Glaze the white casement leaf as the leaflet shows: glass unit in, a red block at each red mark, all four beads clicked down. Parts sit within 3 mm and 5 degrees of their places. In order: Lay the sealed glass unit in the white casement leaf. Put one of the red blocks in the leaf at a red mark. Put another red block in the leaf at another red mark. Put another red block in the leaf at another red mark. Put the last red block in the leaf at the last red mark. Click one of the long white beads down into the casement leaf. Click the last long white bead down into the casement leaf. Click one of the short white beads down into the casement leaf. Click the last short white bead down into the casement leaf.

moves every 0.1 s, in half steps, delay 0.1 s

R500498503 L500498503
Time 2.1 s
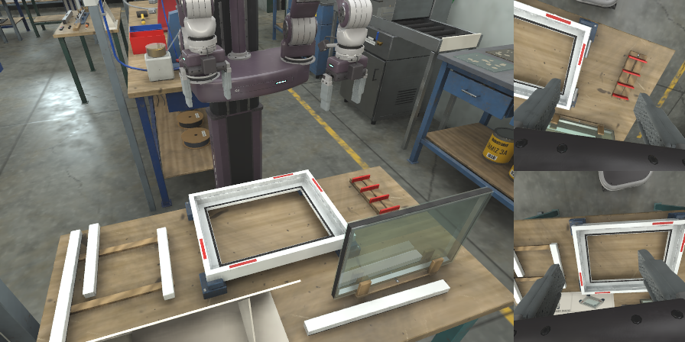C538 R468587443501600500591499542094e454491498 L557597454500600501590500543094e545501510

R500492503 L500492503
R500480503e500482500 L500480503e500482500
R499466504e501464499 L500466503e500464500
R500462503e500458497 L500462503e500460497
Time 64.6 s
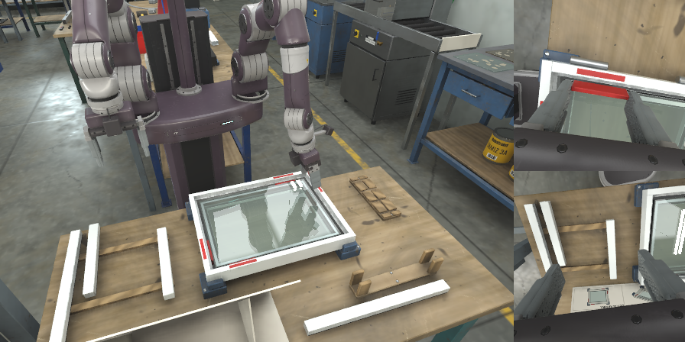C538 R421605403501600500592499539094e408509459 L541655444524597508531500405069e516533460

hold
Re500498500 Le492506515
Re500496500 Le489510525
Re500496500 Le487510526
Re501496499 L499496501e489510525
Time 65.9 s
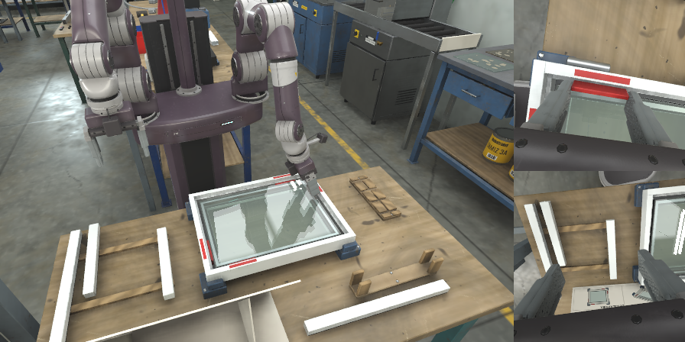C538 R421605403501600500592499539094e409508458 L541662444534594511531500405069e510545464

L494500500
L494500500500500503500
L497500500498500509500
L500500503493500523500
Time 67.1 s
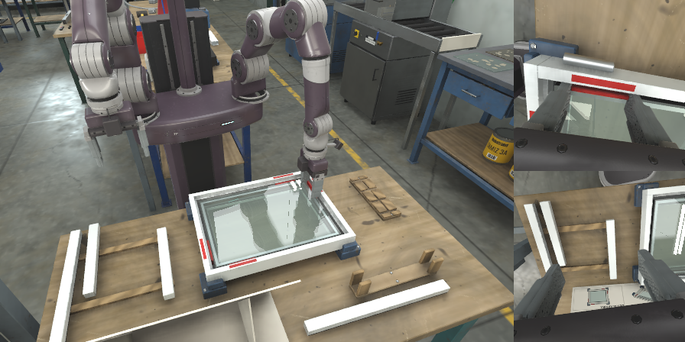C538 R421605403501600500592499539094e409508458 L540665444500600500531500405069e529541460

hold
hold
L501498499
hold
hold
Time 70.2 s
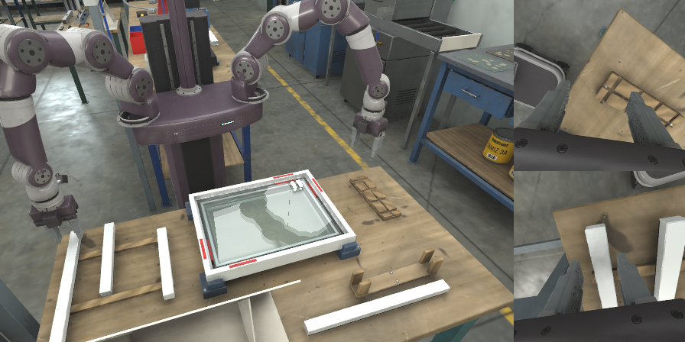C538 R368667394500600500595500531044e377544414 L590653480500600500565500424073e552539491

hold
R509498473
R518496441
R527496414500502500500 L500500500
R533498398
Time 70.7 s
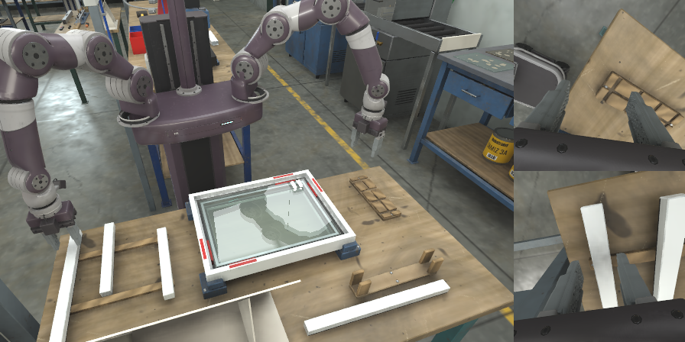C538 R371667386500600501595500531044e380545412 L590653480500600500565500424073e552539491

R534498393
R530496401
R522496428497502500500
R513498455
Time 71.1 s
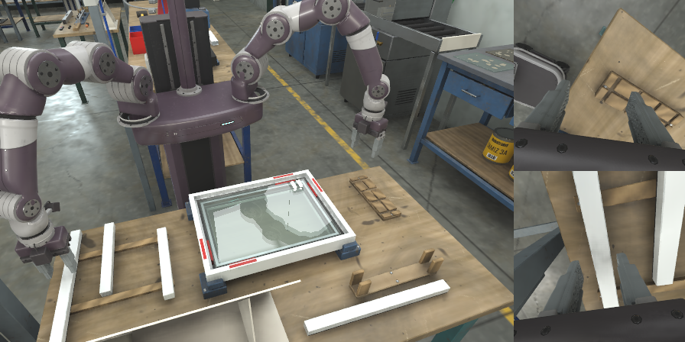C538 R378666364500600501595500530044e387552404 L590653479500600500565500424073e552539491

R506498481
hold
hold
R499498501500500500500
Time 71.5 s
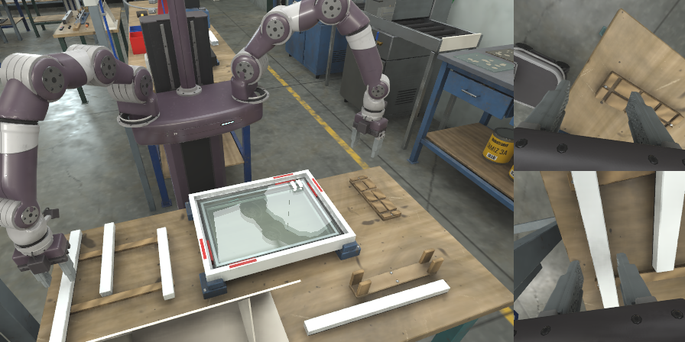C538 R380666360500600500596500529044e389554402 L590653480500600500565500424073e552539491

hold
hold
R501516501
R503532503500498500500
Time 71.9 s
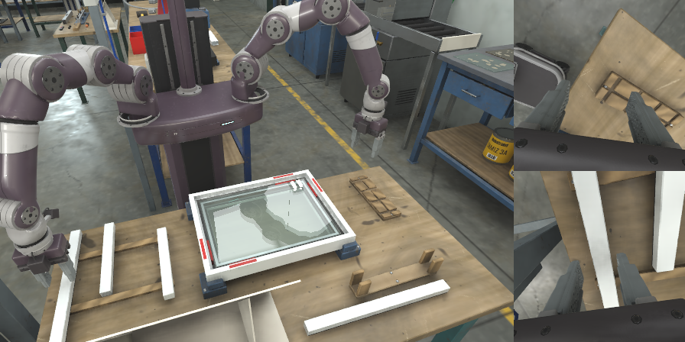C538 R380666360500600500596500529044e389554402 L590653480500600500565500424073e552539491

R503532503
R500522503
R500512503
hold
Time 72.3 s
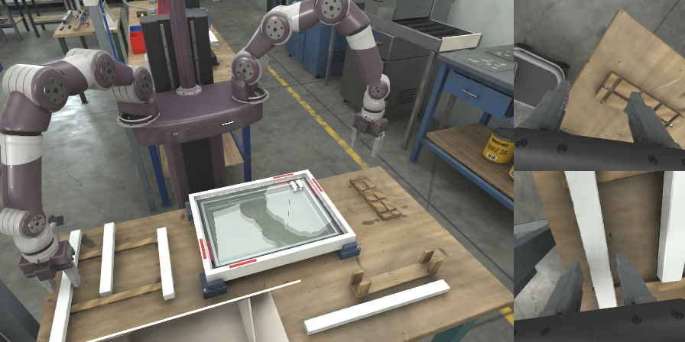C538 R380673361500600501595500530044e389559400 L590653479500600500565500424073e552539491

hold
R499498501500500500460
R499498501500500500460
R499498501500500500464
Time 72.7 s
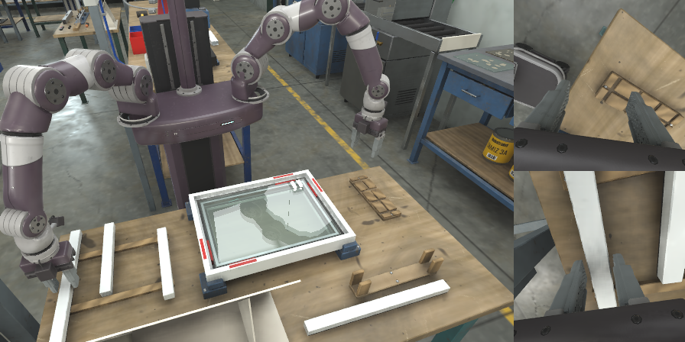C538 R380673361500600501595500530025e389559400 L590653480500600500565500424073e552539491

hold
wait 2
R500466503
R505434510500498500500
R526416534500490500500
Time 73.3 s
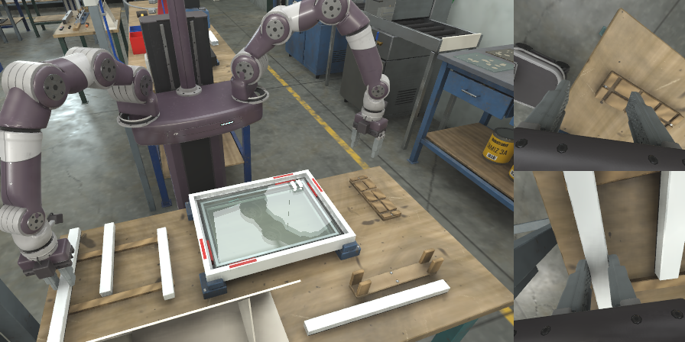C538 R380669361500600500595500530025e389557401 L590653479500600500565500424073e552539491

R550414561500482500500
R572426576501474499500
R586442581501468499500
R599460576501460499500
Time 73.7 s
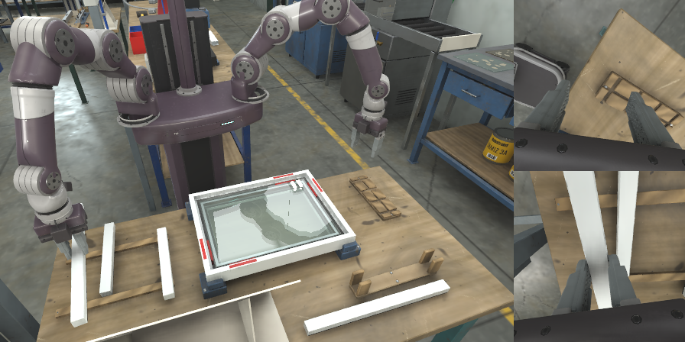C538 R392653374499600499590501544025e395539410 L590653480500600500565500424073e552539491

R607472570501456499500
R615482564504452498500
R619488559503450497500
R619492556501450499500
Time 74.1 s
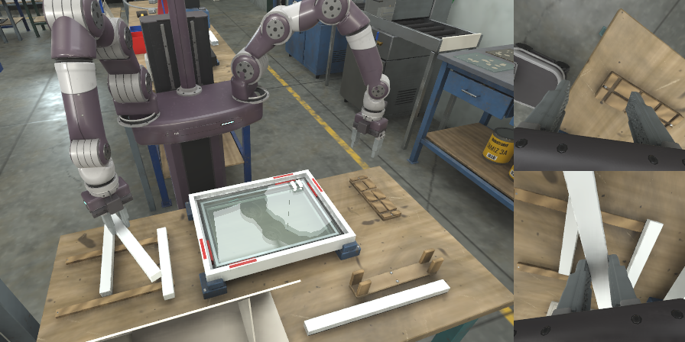C538 R415647388499600500570501571025e409529420 L590653480500600500565500424073e552539491

R618492558501450499500
R618492561503450497500
R618490561501450496500
R616488562501450499500
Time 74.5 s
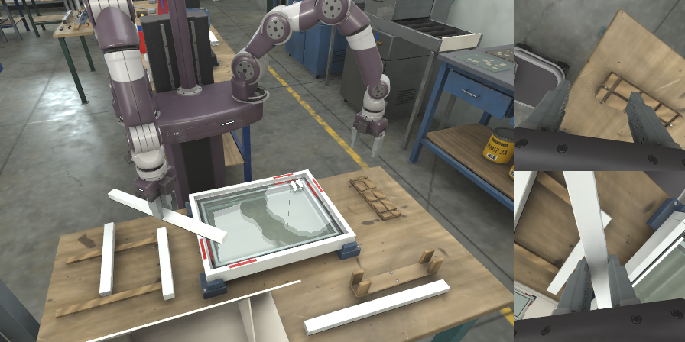C538 R440646400499600500540501592025e425527427 L590653480500600500565500424073e552539491

R615488564501450499500
R615490564503450497500
R615492561503450497500
R611498562503450497500
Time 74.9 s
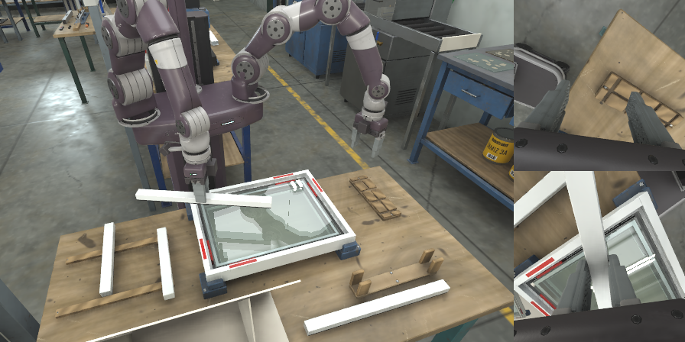C538 R465644413499600500504500600025e438526436 L591653480500600500565500424073e552539491

R602504563501450496500
R575508551500460497500
R543510536501474499500
R518506519501486499500
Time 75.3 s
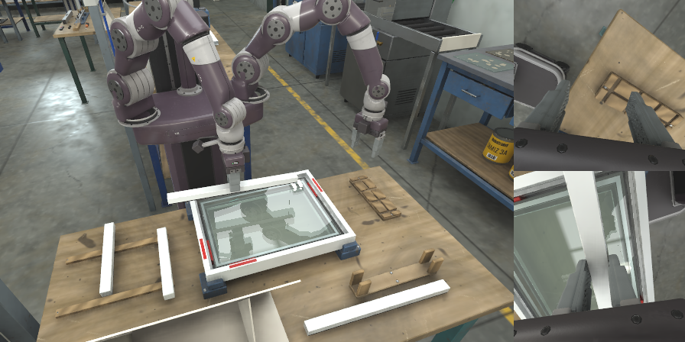C538 R484645425499600499473500596025e450529444 L591653480500600500565500424073e551539491

hold
R499498501
hold
R502500504
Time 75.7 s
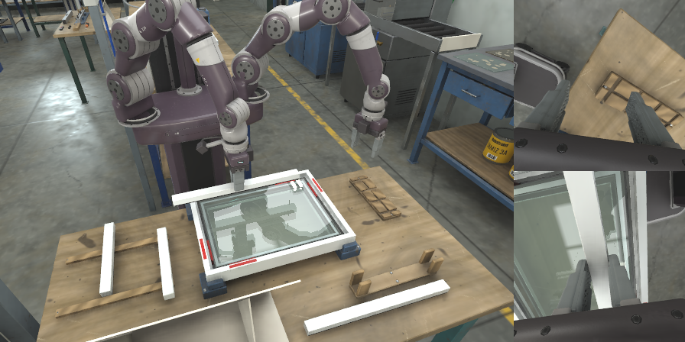C538 R485646426500600500469500595025e452530444 L590653480500600500565500424073e551539491

R517512523500500497500
R534524546501500496500
R549534566501500496500
R553542575501502496500
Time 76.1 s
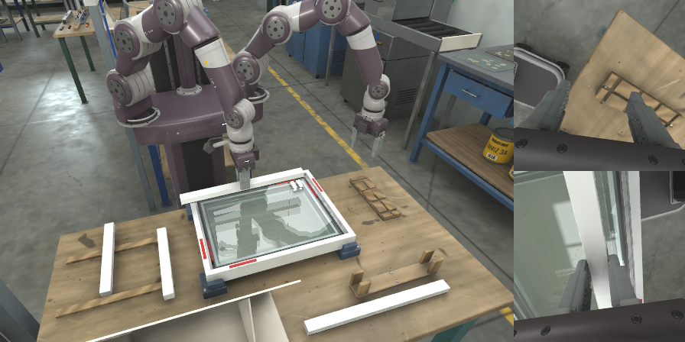C538 R490649432501600500469500595025e455532447 L590653480500600500565500424073e551539491

R540542557
R516536533503500497500
R494524513
R483512504
